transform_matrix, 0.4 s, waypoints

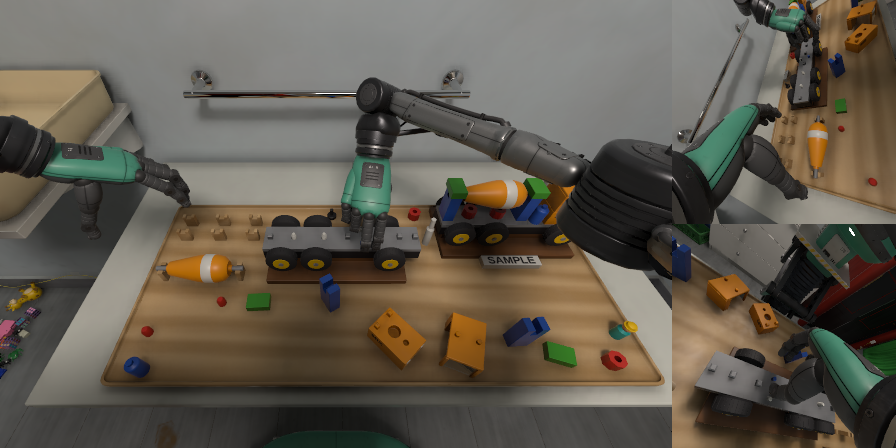R 477 -64 863, 0 2 -100, -99 15 0, 46, tips 15 16 125, 24 77 126, 6 78 125, -10 41 66, -21 39 60. L 445 302 940, 0 1 -100, -53 85 1, 96, tips 15 19 120, 21 -112 120, 4 -113 121, -12 -113 118, -29 -110 98. Base. Head 0 43. Camera 136 0 1291, 64 0 -77, 0 -100 0
right matrix: -0.149 -0.989 0.002 0.477 -0.989 0.149 0.022 -0.064 -0.022 0.001 -1.000 0.863; gripper: 0.046; thumb: 0.015 0.016 0.125; index: 0.024 0.077 0.126; middle: 0.006 0.078 0.125; ring: -0.010 0.041 0.066; little: -0.021 0.039 0.060
left matrix: -0.845 -0.535 -0.002 0.445 -0.535 0.845 0.009 0.302 -0.003 0.009 -1.000 0.940; gripper: 0.096; thumb: 0.015 0.019 0.120; index: 0.021 -0.112 0.120; middle: 0.004 -0.113 0.121; ring: -0.012 -0.113 0.118; little: -0.029 -0.110 0.098
base: 0.000 0.000 0.000
head: 0.001 0.751

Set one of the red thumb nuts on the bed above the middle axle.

right matrix: -0.561 -0.828 0.002 0.423 -0.828 0.561 0.021 -0.178 -0.019 0.010 -1.000 0.864; gripper: 0.040; thumb: 0.015 0.018 0.124; index: 0.024 0.075 0.125; middle: 0.006 0.075 0.125; little: -0.021 0.040 0.060
left matrix: -0.845 -0.535 -0.002 0.444 -0.535 0.845 0.010 0.302 -0.004 0.010 -1.000 0.940; thumb: 0.015 0.019 0.119; middle: 0.004 -0.112 0.122; little: -0.029 -0.111 0.098
head: 0.002 0.751
